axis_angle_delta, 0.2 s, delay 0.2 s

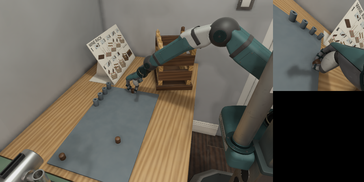R 308 648 787, 0 0 -100, 38 93 0, 16, tips 15 32 124, 22 62 126, 4 63 125. Base. Camera -490 408 1403, 77 21 -60, 24 -97 -3

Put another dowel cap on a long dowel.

position: 0.4 -0.2 4.7; rotation: 0.14 -0.10 -0.99 0.3; gripper: 0.1; thumb: 0.2 1.3 -0.4; index: -0.1 -0.9 -0.3; middle: 0.0 -0.3 -0.1
base: 0.0 0.0 0.0
